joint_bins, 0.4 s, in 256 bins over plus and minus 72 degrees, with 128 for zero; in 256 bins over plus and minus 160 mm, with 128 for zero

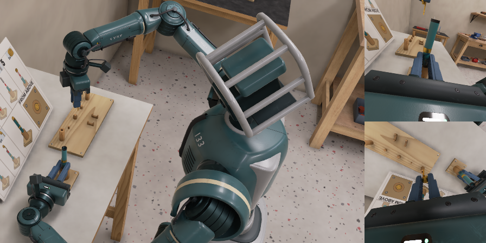R joints 115 23 -112 80 -66 83 10, 519 -109 1073, 0 -1 -100, -66 75 0, 14. L joints 34 31 -42 77 134 -63 88, 489 45 950, 1 -100 0, -100 -1 0, 14. Torso joints 419. Base. Camera 112 881 2048, 6 -73 -68, -95 -24 18

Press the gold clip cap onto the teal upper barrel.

127 109 133 121 131 129 113 1 128 128 128 129 128 128 129 0 126 128 128 128
